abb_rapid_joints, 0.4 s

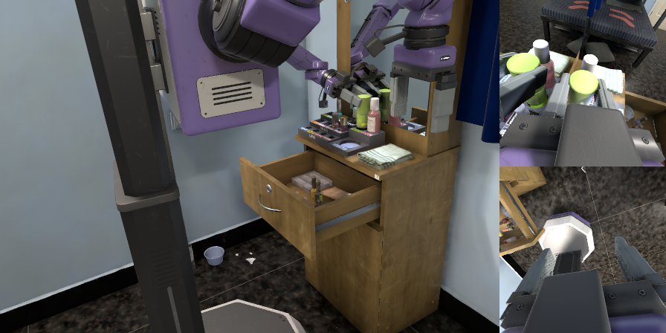R joints 154 47 26 135 -46 -69 77, 366 -214 919, 0 0 -100, 0 -100 0, 94. L joints 86 52 49 63 39 -71 -107, 587 287 797, 30 -89 -34, -95 -32 0, 40. Torso joints 699. Base. Camera -116 -764 1159, 26 87 -41, 94 -33 -9
T_ROB_R: MoveAbsJ [153.6,46.7,26.1,134.8,-46.3,-69.5,76.9], vmax, fine, tool0;
T_ROB_R: g_MoveTo 94.0;
T_ROB_L: MoveAbsJ [85.5,52.4,48.5,63.3,39.3,-70.6,-107.0], vmax, fine, tool0;
T_ROB_L: g_MoveTo 39.8;
Set_torso [698.5];
Set_base [0.0,0.0,0.0];

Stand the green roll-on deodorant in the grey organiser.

T_ROB_L: MoveAbsJ [83.8,51.4,49.1,61.6,40.2,-71.3,-107.6], vmax, fine, tool0;
T_ROB_L: g_MoveTo 0.0;
Set_base [-0.1,0.0,0.0];
